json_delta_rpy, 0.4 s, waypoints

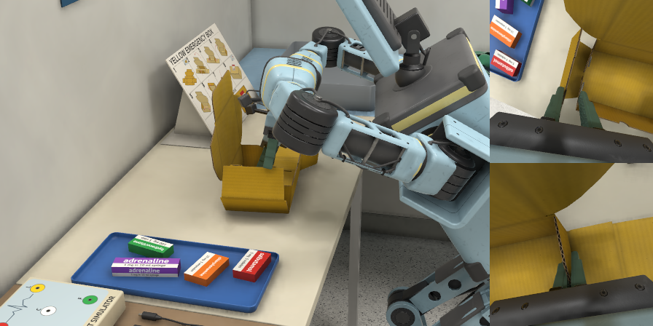R 515 -127 868, 37 1 -93, 1 -100 -1, 2. L 454 121 995, 20 18 -96, 3 -98 -17, 27. Base. Camera 224 1590 1690, 17 -89 -42, -98 -17 -4

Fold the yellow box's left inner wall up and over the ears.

{"right": {"position": {"x": 0.1, "y": 0.1, "z": -13.9}, "rotation": {"roll": -0.2, "pitch": 0.3, "yaw": 0.0}, "grip": 0.00}, "left": {"position": {"x": 21.2, "y": 54.7, "z": 12.9}, "rotation": {"roll": -11.0, "pitch": -0.3, "yaw": -2.4}, "grip": 0.31}, "base": {"forward": 0.0, "left": 0.2, "turn_left": 0.0}}
